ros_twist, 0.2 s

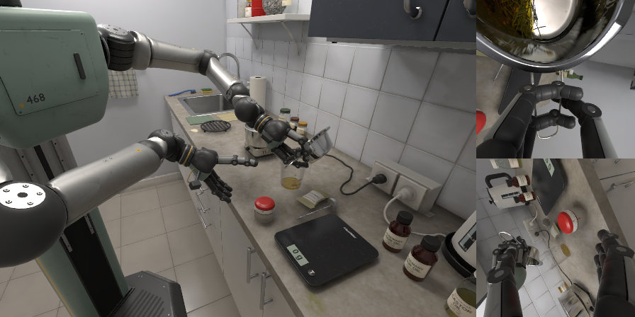R 509 167 131, 80 33 -50, -53 -1 -85, 126, tips 0 -75 145, 23 74 147, 0 74 147, -23 74 147. L 682 246 192, 86 -27 -43, 42 -10 90, 0, tips 0 0 137, 23 22 112, 0 -16 148, -23 21 110. Camera 715 -355 512, -32 81 -48, 93 37 -1

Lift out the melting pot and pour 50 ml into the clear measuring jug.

right_twist: {linear: {x: 0.000, y: 0.000, z: 0.000}, angular: {x: 0.00, y: 0.00, z: 0.00}}
right_gripper: {position: 0.126}
right_thumb: {thumb_x: 0.000, thumb_y: 0.000, thumb_z: 0.000}
right_index: {index_x: 0.000, index_y: 0.000, index_z: 0.000}
right_middle: {middle_x: 0.000, middle_y: 0.000, middle_z: 0.000}
right_ring: {ring_x: 0.000, ring_y: 0.000, ring_z: 0.000}
left_twist: {linear: {x: -0.005, y: -0.002, z: 0.001}, angular: {x: -0.03, y: -0.08, z: 0.00}}
left_gripper: {position: 0.000}
left_thumb: {thumb_x: 0.000, thumb_y: 0.000, thumb_z: 0.000}
left_index: {index_x: 0.000, index_y: 0.000, index_z: 0.000}
left_middle: {middle_x: 0.000, middle_y: 0.000, middle_z: 0.000}
left_ring: {ring_x: 0.000, ring_y: 0.000, ring_z: 0.000}
